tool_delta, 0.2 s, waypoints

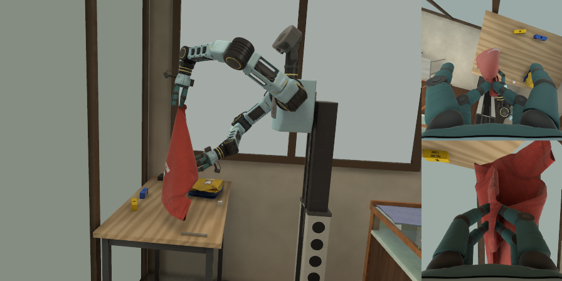R -77 376 1504, -85 41 -33, 37 0 -93, 0, tips 18 -6 132, 19 10 132, -19 8 133, -19 -8 132. L -146 78 1462, -21 98 -4, -17 0 99, 112, tips 19 71 129, 19 -70 129, -19 -8 128, -19 8 128. Base. Camera 1450, 1 16 99, 100 -4 0

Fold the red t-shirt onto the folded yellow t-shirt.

R500495495499500500501t500528481i500460471m500462470r500538471 L499496500500500505499t500500500i500500499m500513493r500487493 B500500500
